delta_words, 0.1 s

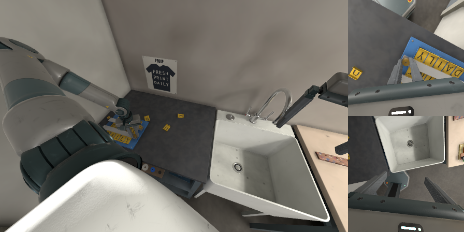R 391 289 182, 0 100 0, 78 0 -63, 128. L -259 658 416, 0 100 0, -96 0 -27, 23. Base. Head 39 48. Camera 705, 0 75 66, 100 0 0

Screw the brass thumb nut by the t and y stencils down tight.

R right 0 L near 1 cw 35 close 10 B500500500
